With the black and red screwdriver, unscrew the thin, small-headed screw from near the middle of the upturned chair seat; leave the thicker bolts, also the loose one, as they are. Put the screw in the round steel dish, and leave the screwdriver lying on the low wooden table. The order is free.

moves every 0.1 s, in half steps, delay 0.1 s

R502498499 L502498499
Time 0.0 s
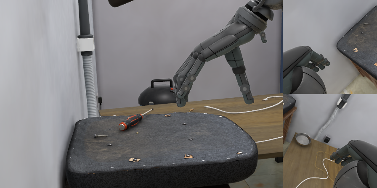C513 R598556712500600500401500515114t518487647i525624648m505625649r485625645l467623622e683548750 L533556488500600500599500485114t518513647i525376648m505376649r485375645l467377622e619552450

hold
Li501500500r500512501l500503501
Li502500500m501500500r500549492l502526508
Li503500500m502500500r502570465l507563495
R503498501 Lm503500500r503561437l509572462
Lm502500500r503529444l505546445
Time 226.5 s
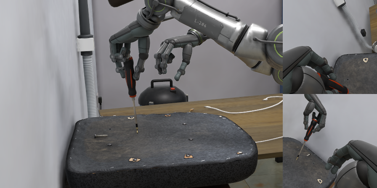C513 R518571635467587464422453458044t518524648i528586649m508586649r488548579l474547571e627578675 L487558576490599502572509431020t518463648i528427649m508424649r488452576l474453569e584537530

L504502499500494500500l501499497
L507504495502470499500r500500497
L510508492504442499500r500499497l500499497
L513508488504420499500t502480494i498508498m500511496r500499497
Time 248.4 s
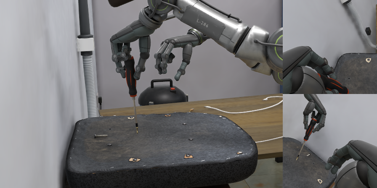C513 R518571635467587464422453458044t518524648i528586649m508586649r488548579l474547571e627578675 L488558575490600502580509441020t517464648i529428649m508425649r488452571l475452564e584539530

L516510487506404498500t503476492i498510497m499514494r500499497l500499497
L520510490506396498500t504475492m499515494
L525510492506388498500t504475491r499499498
L528510495506384498500r499499498l500499499
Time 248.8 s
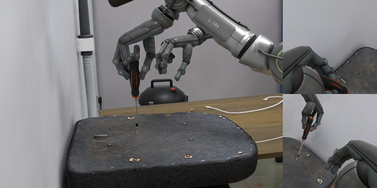C513 R518571635467587464422453458044t518524648i528586649m508586649r488548579l474547571e627578675 L490558573491600501599509494019t516464648i528429649m508425649r489451568l474452561e588548537

L532510500504382500500
L533510506503382501500
L528508510501400502500
L522508511498424501500
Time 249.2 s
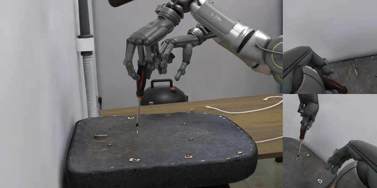C513 R518571635467587464422453458044t518524648i528586649m508586649r488548579l474547571e627578675 L495559573491600499580508559019t517463647i528429649m508425649r488450567l474451561e590546551

L515508509499444498500
L512508508499454498500
L510508509499456498500
L513508510499458498500
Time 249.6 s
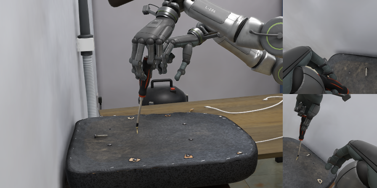C513 R518571635467587464422453458044t518524648i528586649m508586649r488548579l474547571e627578675 L497559575491599496555509583019t517463647i528429649m508425649r488450567l474451561e590536560

L511508506499468498500
hold
hold
hold
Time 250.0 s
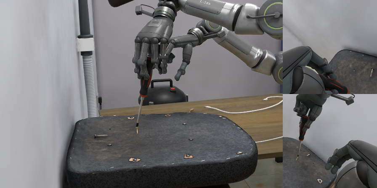C513 R518571635467587464422453458044t518524648i528586649m508586649r488548579l474547571e627578675 L498559576492599494541509591019t517463647i529429649m508425649r488450567l474451561e590523565

hold
L504508494499512498500t503483495i498506498m499510496r500499499
L501508491499526498500t501496499i500502499m500502499r500499500
L499508487499538498500t500501500i500499500m500499500r500501500
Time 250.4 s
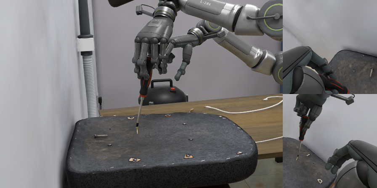C513 R518571635467587464422453458044t518524648i528586649m508586649r488548579l474547571e627578675 L498559576491599494544509589019t517464647i528428649m507425649r488450567l474451561e590524565

L497506486499542498500r500501500
L497506486499542498500t500501500i500499500m500499500
L495504487499544498500i500499500
L488500487499562496500t499503500i500497500m500496500
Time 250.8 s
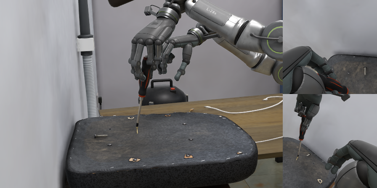C513 R518571635468587464422453458044t518524648i528586649m508586649r488548579l474547571e627578675 L497559574491599496564509576023t517466647i529426649m508423649r488450567l474451560e590538559

L482496488496586495500t500506500i499492500m500495500r500501502l500501504
L477494490494606496500t500507500i499491500r500501507
L474490493495616498500t501503500i499495500m500498500r500501506l501502507
L474490500496616500500t501500500i500499500l500500504
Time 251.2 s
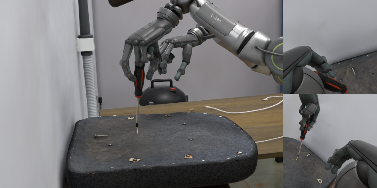C513 R518571635467587464422453458044t518524648i528586649m508586649r488548579l474547571e627578675 L493560573492600497593508535036t517472647i528418649m508418649r488452571l474452564e590547549

L478488505496614501500r500500502l500500503
L484490509497608503500r500500502l500500502
L487492510497602503500r500500502
L489492511500596504500r500500502l501500502
